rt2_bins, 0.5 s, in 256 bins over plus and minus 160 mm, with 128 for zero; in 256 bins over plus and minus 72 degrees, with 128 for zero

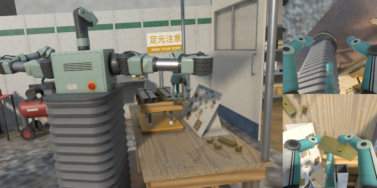R 231 -470 234, 0 -5 -100, 32 95 -5, 43, tips 0 -29 146, 25 15 147, -26 16 147. L 350 423 314, 0 0 -100, 100 6 0, 84, tips 0 50 147, 43 -25 147, -43 -25 147. Base. Camera -1031 -499 537, 96 20 -21, 19 -98 -7

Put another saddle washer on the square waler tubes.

0 172 181 158 127 128 151 205 128 128 128 127 129 128 128 128 128 128 128 128 128 128 128 104 128 128 128 128 128 128 128 128 128 128 128 128
